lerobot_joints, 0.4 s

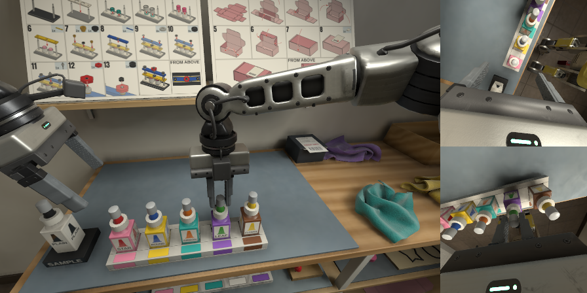R joints 114 19 -111 96 -60 79 67, 397 -47 148, -16 0 -99, 0 -100 0, 23. L joints 88 59 -63 113 -73 95 -22, 397 192 233, 6 -33 -94, -98 -18 0, 100. Torso joints 416. Base. Camera 129 -12 452, 84 -11 -53, -13 -99 0
{"right_j1.pos": 113.5, "right_j2.pos": 19.3, "right_j3.pos": -111.3, "right_j4.pos": 95.8, "right_j5.pos": -59.6, "right_j6.pos": 79.2, "right_j7.pos": 67.5, "right_grip.pos": 21, "left_j1.pos": 87.8, "left_j2.pos": 58.9, "left_j3.pos": -63.2, "left_j4.pos": 113.0, "left_j5.pos": -72.9, "left_j6.pos": 94.9, "left_j7.pos": -21.7, "left_grip.pos": 91, "t1.pos": 416.3, "forward.pos": 0.0, "left.pos": 0.0, "turn_left.pos": 0.0}

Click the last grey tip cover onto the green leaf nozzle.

{"right_j1.pos": 113.9, "right_j2.pos": 19.4, "right_j3.pos": -111.1, "right_j4.pos": 95.8, "right_j5.pos": -59.3, "right_j6.pos": 79.7, "right_j7.pos": 67.4, "right_grip.pos": 36, "left_j1.pos": 87.8, "left_j2.pos": 58.9, "left_j3.pos": -63.2, "left_j4.pos": 113.0, "left_j5.pos": -72.9, "left_j6.pos": 94.9, "left_j7.pos": -21.7, "left_grip.pos": 91, "t1.pos": 416.3, "forward.pos": -0.1, "left.pos": -0.1, "turn_left.pos": 0.0}
